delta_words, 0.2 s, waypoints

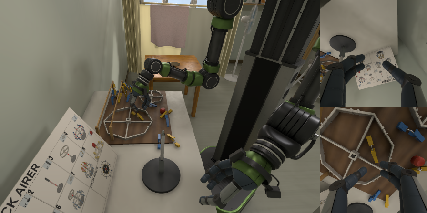R -90 568 774, -4 100 -3, 79 5 62, 28, tips 0 -24 146, 12 22 147, -12 22 147. L 124 404 226, -59 81 4, -38 -24 -89, 40, tips 0 29 146, 12 -28 146, -12 -28 146. Base. Camera 662, 2 58 81, 100 -3 0

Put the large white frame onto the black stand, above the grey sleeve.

R left 1 up 3 away 1 tipaway 0 open 1t500500500i500500500m500500500 L right 0 open 1t500500499i500500500m500500500 B500500500
